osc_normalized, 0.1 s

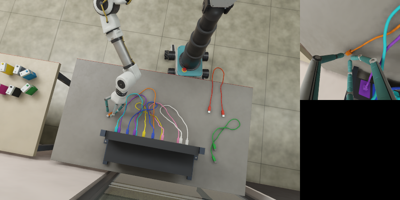R 566 -570 37, 46 -36 -81, 59 81 -3, 18, tips 0 -29 200, 7 5 200, -8 4 200. Base. Camera 712 -332 1218, -20 -1 -98, -3 100 0

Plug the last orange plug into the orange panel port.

[-0.005, -0.002, -0.029, 0.000, 0.000, 0.000, 0.78, 0.000, 0.000, 0.000, 0.000, 0.000, 0.000, 0.000, 0.000, 0.000, 0.000, 0.000, 0.000]
